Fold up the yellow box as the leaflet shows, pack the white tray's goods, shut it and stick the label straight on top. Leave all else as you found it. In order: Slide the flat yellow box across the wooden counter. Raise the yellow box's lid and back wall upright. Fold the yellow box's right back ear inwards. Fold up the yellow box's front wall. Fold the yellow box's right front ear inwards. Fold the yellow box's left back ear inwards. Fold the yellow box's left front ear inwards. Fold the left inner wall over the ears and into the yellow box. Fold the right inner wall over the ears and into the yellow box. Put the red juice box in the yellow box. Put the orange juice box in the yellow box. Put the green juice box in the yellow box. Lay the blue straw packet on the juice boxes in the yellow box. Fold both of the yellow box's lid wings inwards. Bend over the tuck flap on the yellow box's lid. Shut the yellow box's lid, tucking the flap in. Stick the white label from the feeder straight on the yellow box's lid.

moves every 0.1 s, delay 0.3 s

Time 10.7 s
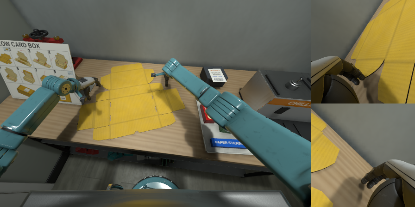C555 R518625387502599513512487598083t515498625i521596626m504596625e553572294 L411625361488598518469513406082t515502625i521404625m504404625e389582260 E500554

R500499500 L500500500
hold
Lt501501499
hold
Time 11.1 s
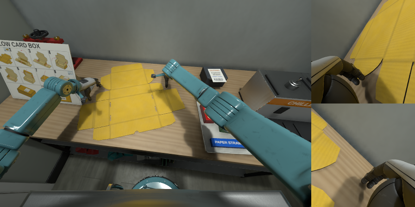C554 R518626387502599513512487598082t515498625i521596626m504596625e551572294 L411626361487598518469513406083t514502625i521404625m504404625e390583261 E500554

hold
hold
R495500495 L508499498501501500500
R490500490 L514499495
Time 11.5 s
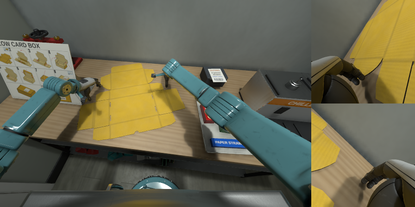C554 R518626387502599513512487598083t515498625i521596626m504596625e552572294 L411626361488598518469513406083t515502624i521404625m504404625e390583260 E500554

R492501486501500500500 L513500491
R498501483 L509500488
R503501475 L506500485
R507500467 L505500484t500500501
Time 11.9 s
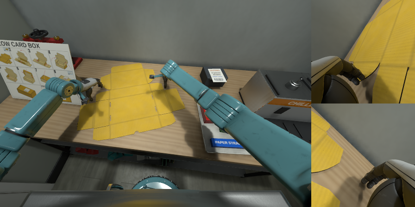C555 R515626384502599513512486598083t515498625i521596626m504596625e552574293 L414626359488597519468514406083t515503624i521404625m504404625e390583260 E500554

R508500463 L504500484500499499500
R508501462 L504500484499498498500
R508501462e526515482 L503501484499497497500
R508501462 L502500484499497497500
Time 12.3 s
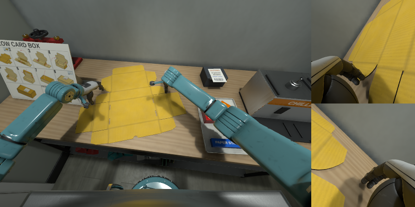C555 R517626373502599514512485598083t515498625i521596626m504596625e561582288 L417626353488597519468514406083t515503624i521404625m504404625e388584255 E500554

R507501462 L503500484499496497500
R507501462 L504500484499496496500
R507501463t499499499 L504500485499496496500
R507501463 L503500485499497497500
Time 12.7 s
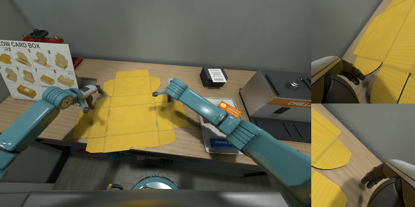C555 R520626357502599515512485598083t516498625i521596626m504596625e572589280 L418626346491598517473514405083t515502625i521404625m504404625e386585250 E500554

R506500462e517507483 L503500484499497497500
R506500462 L504500484499497497500
R506501463 L505500484499496496500
R506501463t500499500 L505500485499496496500
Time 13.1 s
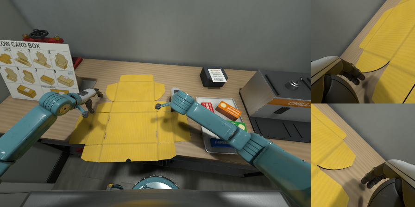C555 R523626340501599514512486598082t515499624i521596626m504596625e580594271 L420626339495599516479515403083t515502625i521404625m504404625e385586244 E500554

R505500462 L504501484499497497500
R504500464e511503483 L504500485500497497500
R503500478 L503500491
hold
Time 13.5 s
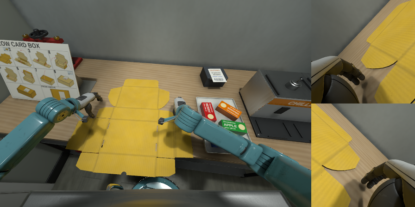C555 R526626324502599514512485598083t515498624i521596626m504596625e586597263 L422626333500599515485514402083t515502625i521404625m504404625e384586238 E500554

R500501500 L500501500
hold
hold
R500497500e496501495 L500497500
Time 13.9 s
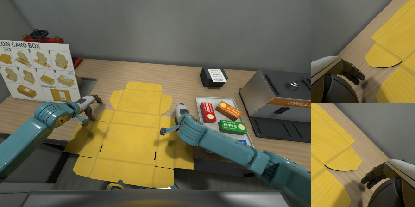C555 R527626316502599514512486598083t515498624i521596626m504596625e590598258 L423626329502599515487515402083t515502625i521404625m504404625e384586235 E500554

R500491500e492500488 L500491500e501493500
R500484500e490494485 L500484500e502488499
R500480500e490489484 L500479500e503483499
R500476500e489486485 L500476500e503480499
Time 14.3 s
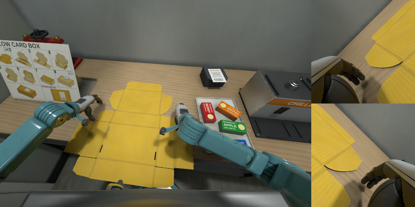C555 R527626317502599514512486598084t515497624i521596626m504596625e589599257 L423626330502599515487515402083t515502625i521404625m504404625e384587235 E500554

R500473500e489484487 L500474500e502479499
R500474500e491483489 L500474500e502479499
R500478500e492482490 L500477500e502480499
R500479500e493482491 L500479500e502480499
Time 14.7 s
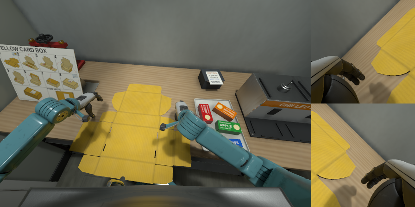C555 R527624320502599514512486598084t515497624i521596626m504596625e584603255 L423624333502599515487515402083t515502625i521404625m504404625e385588238 E500554

R500479500e493482492 L500479500e502480499
R500480500e494482492 L500480500e502481499
R500480500e494482492 L500480500e502481499
R500481500e495481493 L500481500e502481499
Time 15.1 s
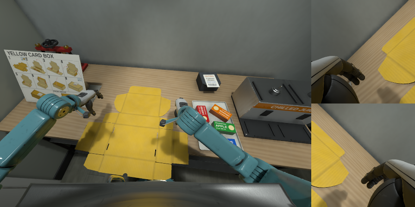C555 R527624324502599514512486598084t515497624i521596626m504596625e581605254 L423624337502599515487515402083t515502625i521404625m504404625e386589241 E500554

R500481500e494481493 L500481500e502480499
R500480500e493481492 L500480500e502480499
R500478500e493481492 L500479500e502480499
R500480500e493481492 L500480500e503480499
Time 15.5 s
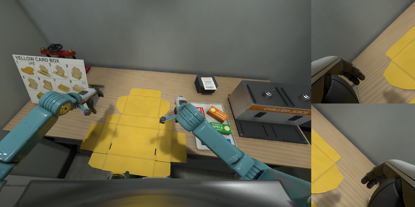C555 R527624326502599514512486598084t515497624i521596626m504596625e578606254 L423624339502599515487515402083t515502625i521404625m504404625e387589244 E500554

R500480500e492481492 L500480500e502480499
R500480500e492481492 L500480500e502480499
R500480500e491482491 L500480500e502480499
R500483500e490482490 L500483500e503481499
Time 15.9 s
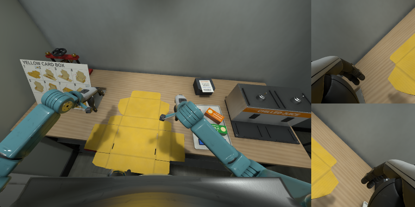C555 R527624329502599514512486598084t515497624i521596626m504596625e575607253 L423624342502599515487515402083t515502625i521404625m504404625e388590246 E500554

R500488500e490484489 L500487500e504484499
R500494500e490492491 L500494500e503491499
R500498500e492499494
hold
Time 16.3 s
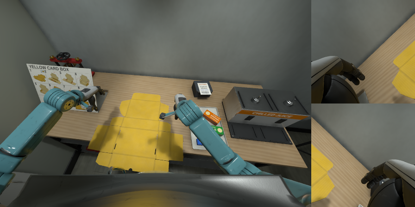C554 R527626331502599514512486598084t515497624i521596626m504596625e571608252 L423626344502599515487515402083t515502625i521404625m504404625e389590248 E500554

hold
hold
R495504513498508511500e502497512 L509513485498504500500
R490510526497516523500e504493522 L518528470497507501500
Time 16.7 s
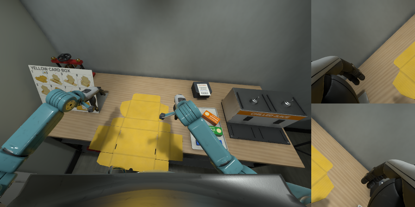C555 R527627332502599514512486598084t515497624i521596626m504596625e568608249 L423627344502599514487515402083t515502625i521404625m504404625e389590248 E500554

R488513533496519528500e505491525 L522535464497509501500
R489513532496519528500e504491523 L522534464497509501500
R488513531496520528500e504491521 L522534463496509501500
R488513531497520528500e503491520 L522534463496509501500
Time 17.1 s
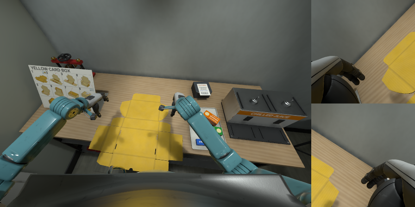C555 R523630339483598512529493595084t515497624i521596626m504596625e569607254 L428634336502599512480512403083t515502625i521404625m504404625e389591244 E500554

R488514531497520528500e502491519 L522534464496509501500
R487515530497519528500e500491518 L522535464496509501500
R487516530497519528500e496492517 L522535464497509501500
R486520528497519527500e485495512 L521535465497509501500
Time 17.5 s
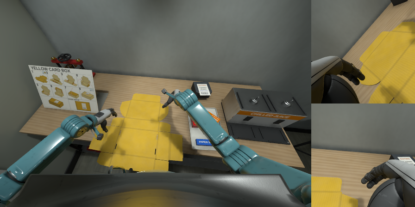C555 R517635352449584517553516583084t515497624i521596626m504596625e570603263 L437649320501600506467506406083t515502625i521404625m504404625e391593234 E500554

R487533521497514520500e477499507 L517539471497508500500
R489542512498508511500e475499505 L513540478498506500500
R493530505500504505500 L507530488
R497511501 L503515495500501500500
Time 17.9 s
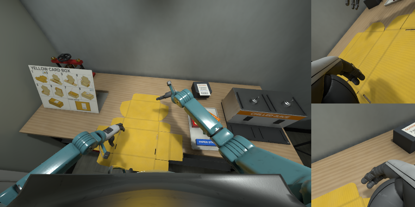C555 R510642365426560530562543565084t515497624i521596626m504596625e568600270 L446664305500600502455501411083t515502625i521404625m504404625e394596227 E500554

L500505498505500499500
L499503497510500499500i500501500
L499503496512500499500t500495501i500504501m500502500
L499503496513500499500t500490501i500507501m500503500
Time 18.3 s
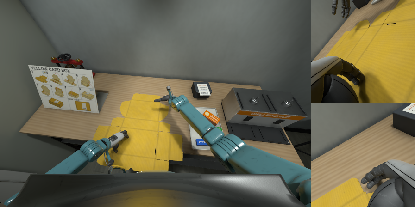C554 R508652368424555534562548562084t515497624i521596626m504596625e561600272 L449674301500600502452502413083t515503625i521404625m504405625e398598226 E500554

L499503497513500498500t500489501i500507501m500504500
L499503497512500498500t501488501
L499503498508500499500t501491501i500503500m500502500
Lt501495500i500500499m500499500
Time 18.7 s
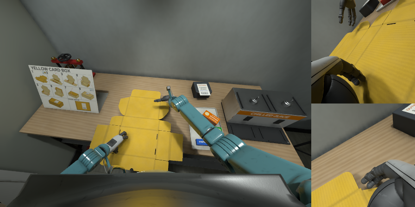C554 R508652368424555534562548562084t515497624i521596626m504596625e561600272 L449674300502598520452518414079t514501625i521409626m504405625e401599218 E500554

L499502502t501498500i500498500
Lt501499500i500497500m500498500
R500502501 Lt501501500i500496500m500497500
R498512504
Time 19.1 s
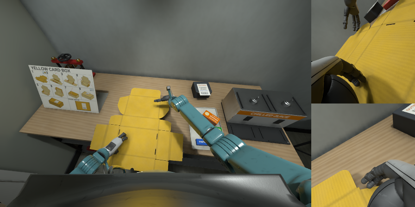C554 R508652368424555534562548562083t515497624i521596626m504596625e561600272 L449674300504596528452527417074t514498625i521410626m504408625e404599212 E500554

R495521507 Lt501501500
R489523507 Lt501501500
R484518506 Lt501501500i500499500
R479510505e477484518
R476504504e479483517 L499502501t501501500
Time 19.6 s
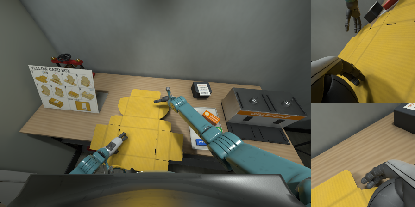C554 R507657369424555534562548562084t515497624i521596626m504596625e557598274 L449674300504596528452526417079t514500625i521406626m504405625e404599212 E500554

R483498502m500499500e488490509 L499503503494499501500
R492495499e500500501 L499503505488499501500
R497493498m499498500e508504498 L500504506486500502500
R497494498e509505497 L500505505485500502500
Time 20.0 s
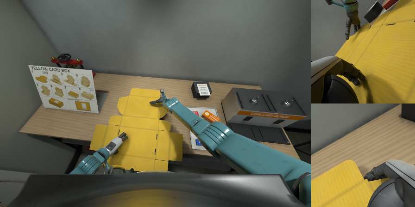C554 R499662371424555534562548562084t515497624i521596626m504597625e548592281 L449675300504596528452527417081t514502625i521405626m504406625e404599212 E500554

R497493498e508504498 L499507504485500502500m500497501
R497494498i500499500e508503498 L499508503485500502500
R498496499m500498501e505501499 L498508502490500501500
Rm500500501e502501500
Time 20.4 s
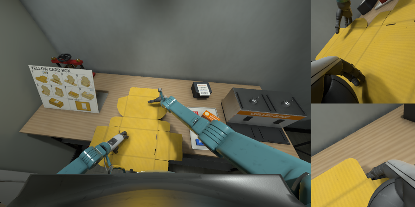C554 R497659371424556534562547562084t515497624i521596626m504596625e550592281 L449675301501599510452510413082t515504624i521406626m504407625e399599222 E500554

L498509498t499500500i500497499m500495501
Ri500498500 Lt500501500i500496499m500494501
Li500496499m500493501
Rm500500499
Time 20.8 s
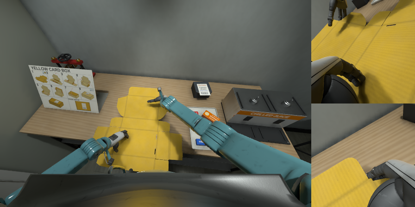C554 R497657371424555534562548562084t515497624i521597625m504595626e552593281 L449674302501600499451500413078t515501625i521407626m504409624e397598228 E500554

Li500500501m500491502
L500500501500500500500t500501499i500501500m500490502
Lm500489502
Lm500491501
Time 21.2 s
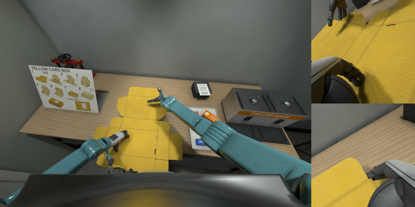C554 R497657371424555534562548562083t515497624i521596625m504596626e552593281 L449675302501600500451500413081t515502625i521403625m504409624e397598228 E500554

Ri500498500 L499502500
Lm500496500
R500495498501499499500 Lt500499501
R500479491503497498500 Lm500498500
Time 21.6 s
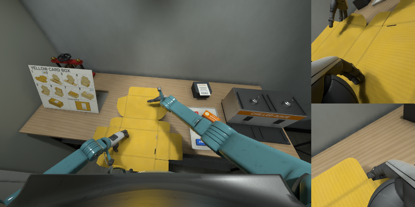C554 R497657370424555534562548562084t515497624i521596625m504596625e552593281 L450674302501600501451501413085t515503624i521404625m504401626e397598227 E500554

R500465484505494496500
R501458475510488493500i500499501 Lm500499500
R501457468515482490500e546507484
R501459461518478488500 Lm500499500
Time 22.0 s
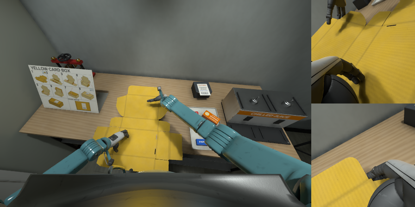C555 R497651368424556533561545565083t515497624i521596625m504596625e556595278 L450674302501600501451501413084t515502625i521404625m504401626e397598227 E500554

R501463456518476488500 Lm500500501
R502468452519476488500
R502472450519476488500 Lm500501500
R503477448519476488500i501498500e541489485 Lm500501500
